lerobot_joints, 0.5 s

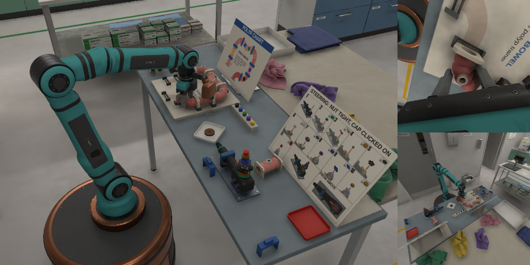R joints 5 -16 122 0 75 64, 474 -38 895, -1 0 -100, 93 36 -1, 53. Base. Camera -420 -1108 1848, 52 58 -63, 74 -67 0
{"j1.pos": 5.3, "j2.pos": -16.5, "j3.pos": 122.0, "j4.pos": 0.0, "j5.pos": 74.8, "j6.pos": 63.8, "grip.pos": 48, "forward.pos": 0.0, "left.pos": 0.0, "turn_left.pos": 0.0}

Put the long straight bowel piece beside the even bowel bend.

{"j1.pos": 7.1, "j2.pos": -17.1, "j3.pos": 117.3, "j4.pos": -0.3, "j5.pos": 80.3, "j6.pos": 60.5, "grip.pos": 48, "forward.pos": 0.0, "left.pos": 0.0, "turn_left.pos": 0.0}
